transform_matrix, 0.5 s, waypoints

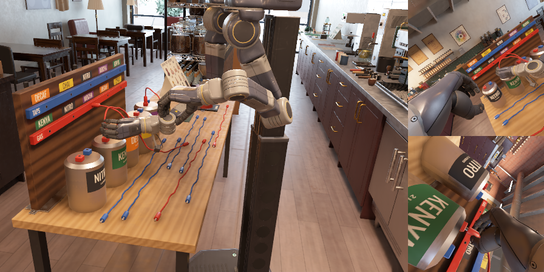R 524 -20 238, 85 -52 -7, 52 85 -1, 11, tips 14 37 123, 20 63 125, 3 62 126, -13 57 122, -27 58 109. L 284 269 395, 37 -30 -88, -78 41 -48, 26, tips 15 -26 125, 21 -67 125, 4 -68 125, -12 -68 121, -28 -70 109. Base. Camera 327 1263 734, -13 -92 -37, -99 12 4
right matrix: -0.063 0.525 0.849 0.524 0.030 0.851 -0.524 -0.020 -0.998 -0.008 -0.069 0.238; gripper: 0.011; thumb: 0.014 0.037 0.123; index: 0.020 0.063 0.125; middle: 0.003 0.062 0.126; ring: -0.013 0.057 0.122; little: -0.027 0.058 0.109
left matrix: -0.502 -0.780 0.375 0.284 -0.861 0.408 -0.304 0.269 0.084 -0.475 -0.876 0.395; gripper: 0.026; thumb: 0.015 -0.026 0.125; index: 0.021 -0.067 0.125; middle: 0.004 -0.068 0.125; ring: -0.012 -0.068 0.121; little: -0.028 -0.070 0.109
base: 0.000 0.000 0.000

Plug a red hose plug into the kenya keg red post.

right matrix: -0.021 0.525 0.851 0.522 0.121 0.846 -0.519 -0.022 -0.992 0.093 -0.081 0.214; gripper: 0.000; thumb: 0.022 0.080 0.097; index: 0.020 0.033 0.113; middle: 0.005 0.045 0.119; ring: -0.012 0.049 0.119; little: -0.027 0.057 0.109
left matrix: -0.503 -0.779 0.373 0.284 -0.861 0.414 -0.296 0.269 0.076 -0.470 -0.879 0.395; gripper: 0.027; thumb: 0.015 -0.025 0.125; index: 0.021 -0.068 0.125; ring: -0.013 -0.069 0.121; little: -0.027 -0.070 0.109
